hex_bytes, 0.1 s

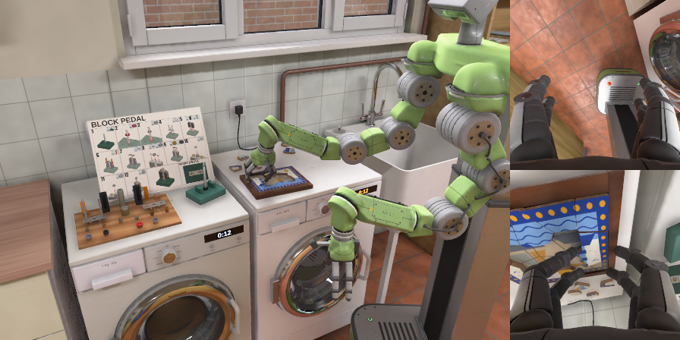R 3 702 1406, -19 92 35, -96 -10 -27, 52, tips 18 -33 147, 18 36 147, -18 25 145, -18 -26 145. L 237 792 910, 0 100 0, 5 0 100, 126, tips 18 74 147, 18 -74 147, -18 -74 147, -18 74 147. Base. Camera 1603, 0 43 90, 100 1 0

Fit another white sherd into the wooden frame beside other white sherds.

7077D781A8337F683788B8007E67FE8008158008008277FE8007D97FD8017FC802800800800000800800800800800800800800800800800800800800800
